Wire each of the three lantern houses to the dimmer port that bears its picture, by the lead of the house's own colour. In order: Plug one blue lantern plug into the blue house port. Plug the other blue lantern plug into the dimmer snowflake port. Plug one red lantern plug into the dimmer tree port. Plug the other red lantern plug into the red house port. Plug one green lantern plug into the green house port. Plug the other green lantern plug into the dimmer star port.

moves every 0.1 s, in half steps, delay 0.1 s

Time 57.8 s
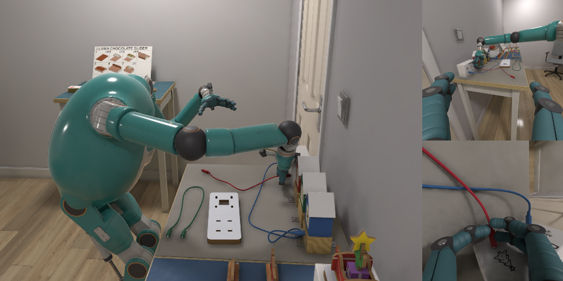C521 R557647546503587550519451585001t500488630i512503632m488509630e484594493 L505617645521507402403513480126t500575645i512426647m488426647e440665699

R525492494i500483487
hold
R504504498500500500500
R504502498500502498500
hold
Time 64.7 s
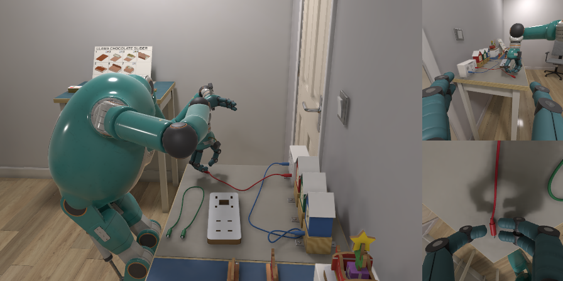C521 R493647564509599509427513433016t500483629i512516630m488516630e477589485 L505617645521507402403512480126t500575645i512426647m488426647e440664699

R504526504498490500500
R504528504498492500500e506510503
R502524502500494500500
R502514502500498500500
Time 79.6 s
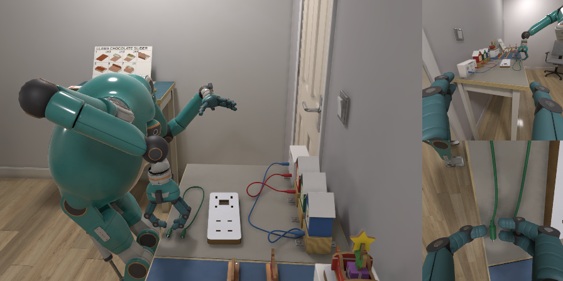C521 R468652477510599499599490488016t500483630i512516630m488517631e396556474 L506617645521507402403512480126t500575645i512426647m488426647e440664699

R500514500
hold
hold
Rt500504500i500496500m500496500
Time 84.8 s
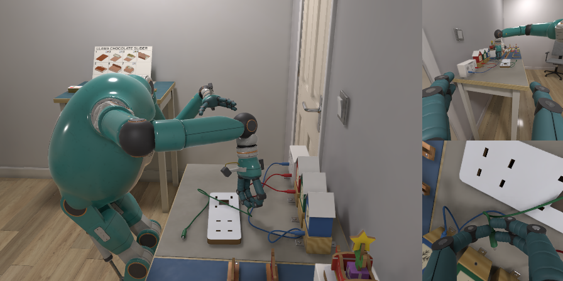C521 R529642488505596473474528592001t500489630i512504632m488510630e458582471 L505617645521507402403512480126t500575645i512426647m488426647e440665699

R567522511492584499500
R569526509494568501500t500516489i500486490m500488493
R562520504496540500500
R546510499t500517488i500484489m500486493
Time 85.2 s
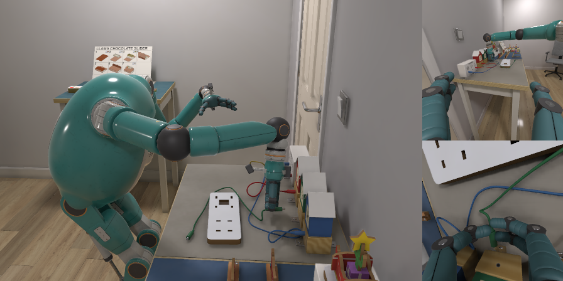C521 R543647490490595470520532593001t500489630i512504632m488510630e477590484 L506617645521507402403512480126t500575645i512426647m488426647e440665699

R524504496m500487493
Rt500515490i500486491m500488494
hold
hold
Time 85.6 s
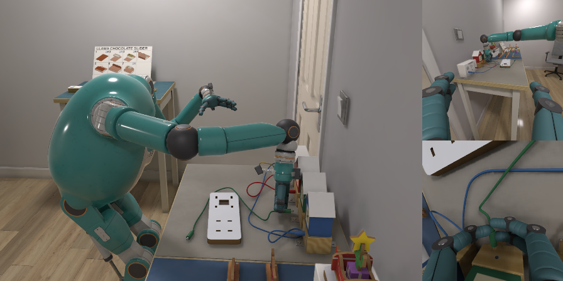C521 R546648489490595469521532592001t500489630i512504632m488510630e479591487 L505617645521507402403512480126t500575645i512426647m488426647e440665699

hold
R502500500
R506498501500500502500
R508496501502500504500
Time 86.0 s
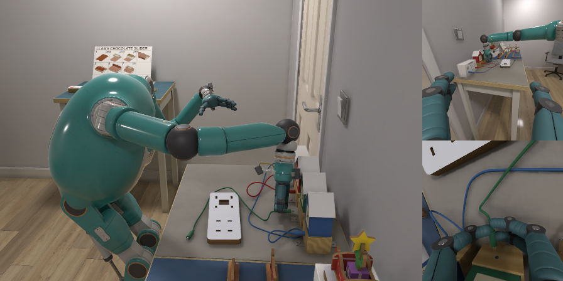C521 R546647489490595469521532592001t500489630i512504632m488510630e479591487 L505617645521507402403512480126t500575645i512426647m488426647e440665699

R510498501t500512492i500489492m500491495
R510498499500498502500t500511493i500490493m500492496
R510498499
R510498501
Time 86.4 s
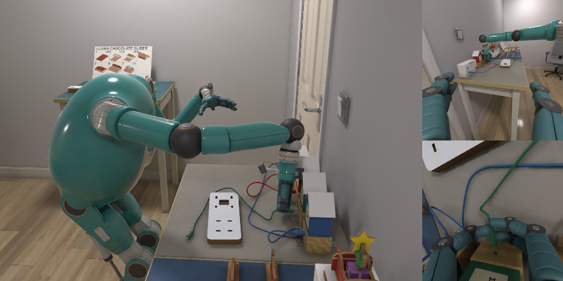C521 R548647489488594469519532593001t500489630i512504632m488510630e482591490 L505617645521507402403512480126t500575645i512426647m488426647e440665699

R510500499
R510500499
R510500499
R510500499
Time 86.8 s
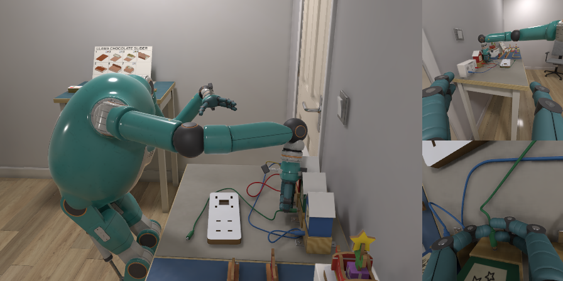C521 R550647489488594469519532593001t500489631i512504632m488510630e483591492 L505617645521507402403512480126t500575645i512426647m488426647e440665699

R512500501t500513491i500489492m500490495
R514500501t500515490i500487491m500489494
R514500499t500517488i500486490m500487493
R516500500t500518486i500484488m500486491
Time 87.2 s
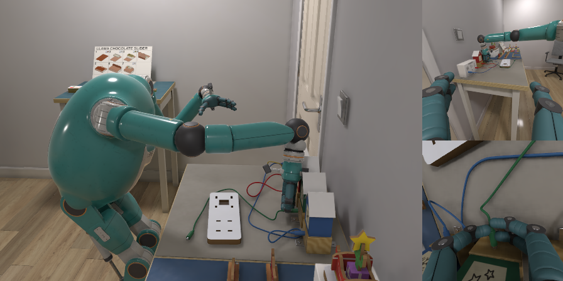C521 R551647489488594469519533593001t500489631i512504632m488510630e484591493 L505617645521507402403513480126t500575645i512426647m488426647e440665699

R518498502t500520484i500483487m500484490
R520496502t500521484i500482487
R522494502
R522494502m500483490
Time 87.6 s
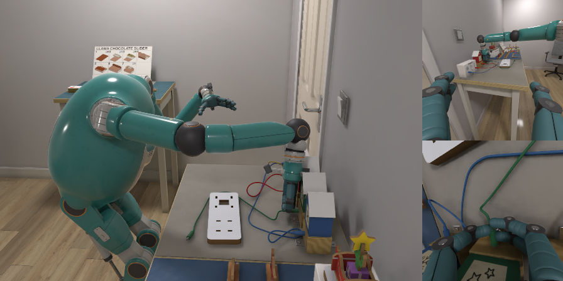C521 R552647489489594469519533593001t500489631i512503632m488510631e485591494 L505617645521507402403513480126t500575645i512426647m488426647e440665699

Ri500482486
hold
hold
R522500502
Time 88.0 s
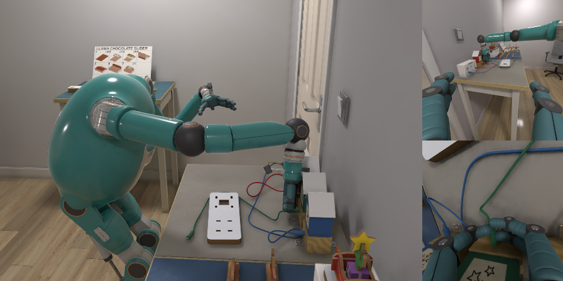C521 R552647489490594469519533593001t500489631i512503632m488510631e484591493 L505617645521507402403513480126t500575645i512426647m488426647e440665699

R524506502
R520504502
R512500503
R506500503
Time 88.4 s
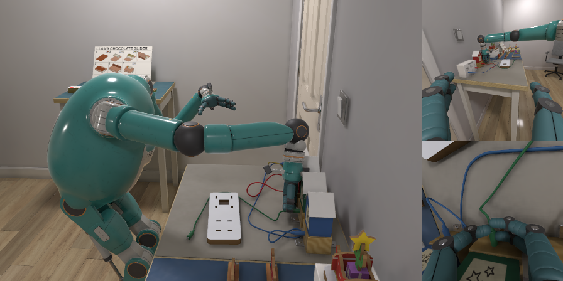C521 R552647489491595469519532593000t500489631i512503632m488510631e484591493 L505617645521507402403513480126t500575645i512426647m488426647e440665699

R500500502
hold
hold
R502498502
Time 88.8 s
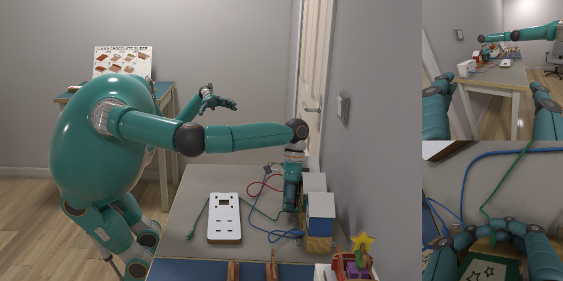C521 R552647489490595469519532593000t500489631i512503632m488510631e484591492 L505617645521507402403512480126t500575645i512426647m488426647e440665699

hold
R500500502
Rt500515488i500489490m500488492
R498500502t500503496i500502496m500498497
Rt500495499i500512499m500505500
R496500502t500493499i500512499m500506500
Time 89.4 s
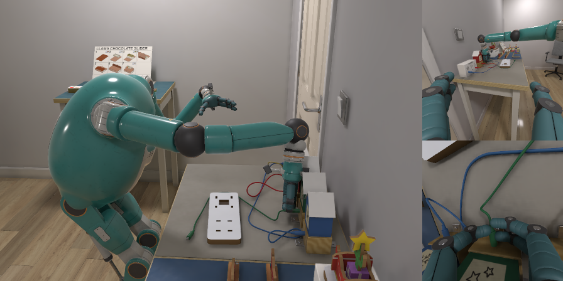C521 R552647489490595470519532593003t500488629i512507631m488511630e484591492 L505617645521507402403512480126t500575645i512426647m488426647e440665699

Rt500493501i500512500m500507501
R496498502t500496500i500505500m500504500
R488486503t500499500m500501500
R476472504500498502500
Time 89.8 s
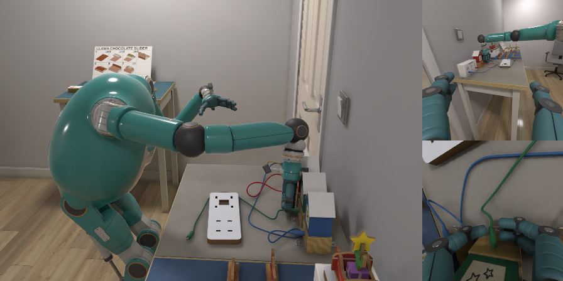C521 R550646489489594469519532593017t500482629i512517631m488517630e483590491 L506617645521507402403512480126t500575645i512426647m488426647e440665699

R454466499504482500500
R436470494506460501500
R435478488508436501500
R441484488510418501500
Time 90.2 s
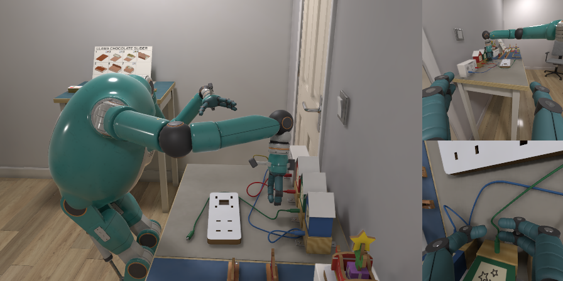C521 R539640488497596471492529595017t500482629i512516631m488516630e470586479 L505617645521507402403512480126t500575645i512426647m488426647e440665699

R449488489510412501500e415464447
R455490490510410503500
R457494488509410507500
R461496488509410509500
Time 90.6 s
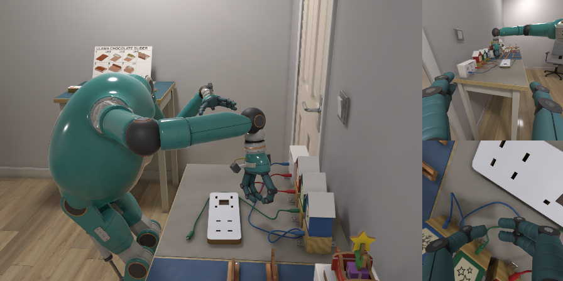C521 R529638486511598481434522572017t500482629i512516631m488516630e452579469 L505617645521507402403512480126t500575645i512426647m488426647e440664699

R463496488507410509500
R465496491505410509500
R465496491505408511500
R467496489503408510500
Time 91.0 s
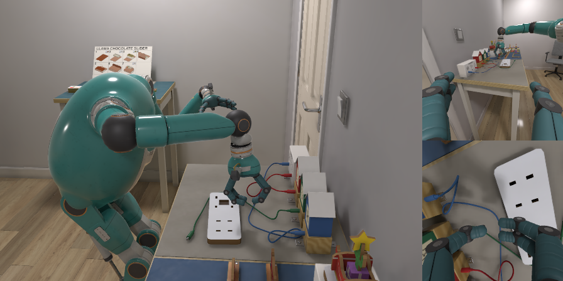C521 R521637484513599494402513516017t500482629i512516631m488516630e441575466 L505617645521507402403512480126t500575645i512426647m488426647e440664699

R467498489501410510500
R469500491497410512500
R469500491495408512500
R469500491495408510500
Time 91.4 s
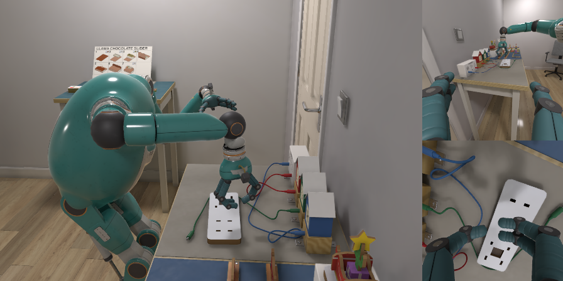C521 R514637482506600500413505451017t500482629i512516631m488516630e437573466 L505617645521507402403512480126t500575645i512426647m488426647e440664699

R467500491493410509500
R467500491491410509500
R465502493491410507500
R465504493491410505500
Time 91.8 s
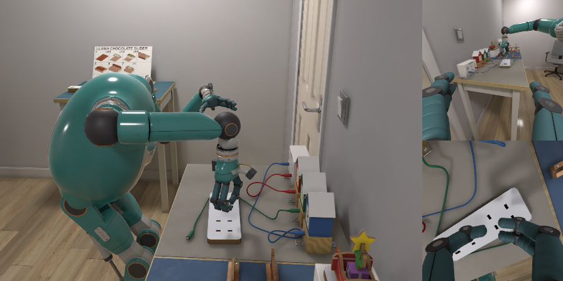C521 R507637480501600497463497407017t500482629i512516631m488516630e432571465 L506617645521507402403512480126t500575645i512426647m488426647e440664699

R465504493490410503500
R463506490488408501500
R461506490488408499500e451476505
R459508490488410499500
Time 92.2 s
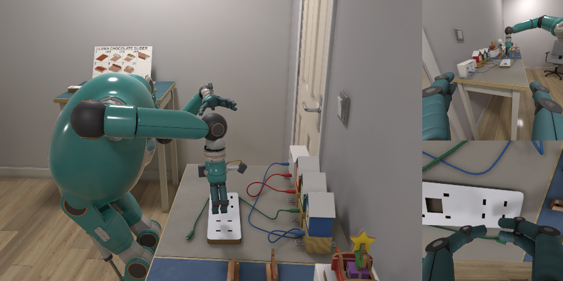C521 R499638478505599490529489405017t500482629i512516631m488516630e424565466 L505617645521507402403512480126t500575645i512426647m488426647e440664699

R457510490490410497500
R453516487490410495500
R453520487493414493500
R453524487495424493500
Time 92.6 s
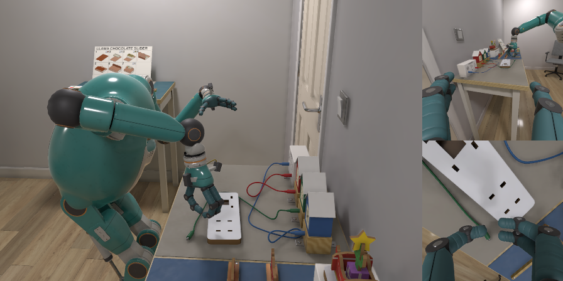C521 R489641475516598490580481443017t500482629i512516631m488516630e410558470 L505617645521507402403513480126t500575645i512426647m488426647e440665699

R461528490496452496500
R473528493498480498500
R486518497500494500500
hold
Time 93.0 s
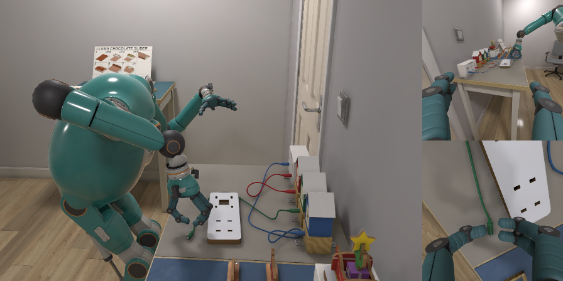C521 R483646474520598493590479463017t500482629i512516631m488516630e404555472 L505617645521507402403512480126t500575645i512426647m488426647e440665699

hold
hold
R500508500500500502500
R500518500500498504500
R502526500
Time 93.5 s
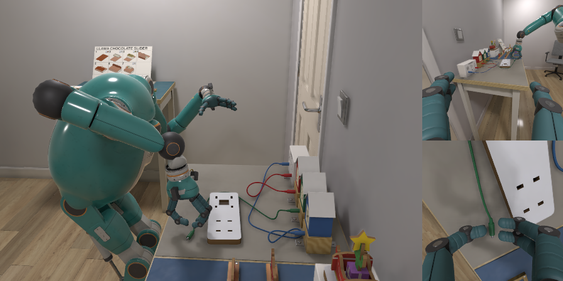C521 R483648474518598493591480463017t500482629i512516631m488516630e405556472 L505617645521507402403512480126t500575645i512426647m488426647e440665699

R502528500500498502500
R502522500
R502514498
R502508500
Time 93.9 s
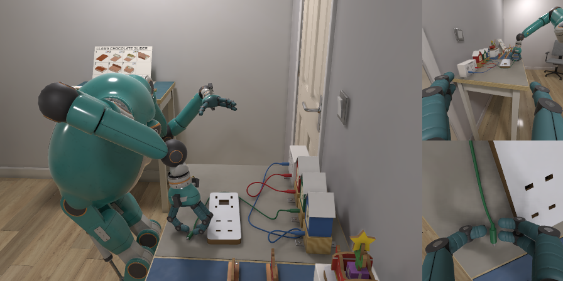C521 R483653474517598493591481464017t500482629i512516631m488516630e408557471 L505617645521507402403512480126t500575645i512426647m488426647e440665699

hold
hold
Rt500504500i500496500m500496500
Rt500505500i500495500m500495500
Rt500505501i500495500
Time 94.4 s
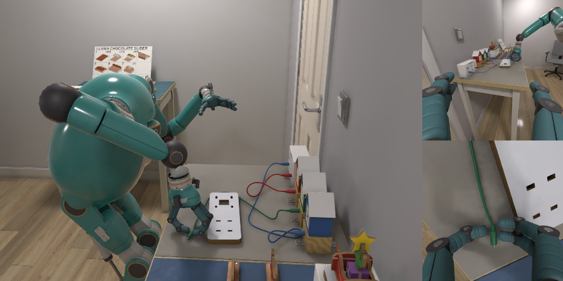C521 R483653474517598493591481464011t500485629i512514631m488514630e409557471 L505617645521507402403512480126t500575645i512426647m488426647e440665699

Ri500495500m500495500
Rt500503500i500495500m500495500
Rt500499500i500495500m500501500
Rt500498500i500495500m500501500
